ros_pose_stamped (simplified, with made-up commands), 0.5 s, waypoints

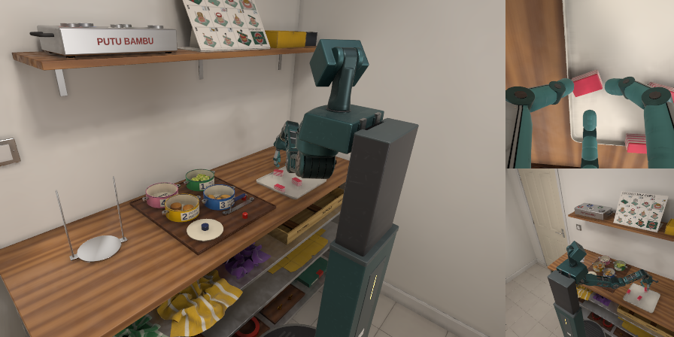R 549 -462 80, 7 -7 -100, -88 47 -10, 44, tips 0 -31 153, 26 15 152, -26 15 152. Base. Camera -376 801 760, 61 -68 -42, -73 -68 4
pose: {position: {x: 0.5486, y: -0.4623, z: 0.0800}, orientation: {x: -0.510, y: 0.858, z: -0.048, w: 0.013}}
gripper: {position: 0.0436}
thumb: {thumb_x: 0.0000, thumb_y: -0.0305, thumb_z: 0.1526}
index: {index_x: 0.0257, index_y: 0.0148, index_z: 0.1525}
middle: {middle_x: -0.0261, middle_y: 0.0151, middle_z: 0.1522}
base: {forward: 0.0000, left: 0.0000, turn_left: 0.000}

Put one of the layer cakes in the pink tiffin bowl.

pose: {position: {x: 0.5495, y: -0.4623, z: 0.0299}, orientation: {x: -0.510, y: 0.858, z: -0.049, w: 0.014}}
gripper: {position: 0.0442}
thumb: {thumb_x: 0.0000, thumb_y: -0.0308, thumb_z: 0.1527}
index: {index_x: 0.0262, index_y: 0.0147, index_z: 0.1526}
middle: {middle_x: -0.0266, middle_y: 0.0149, middle_z: 0.1523}
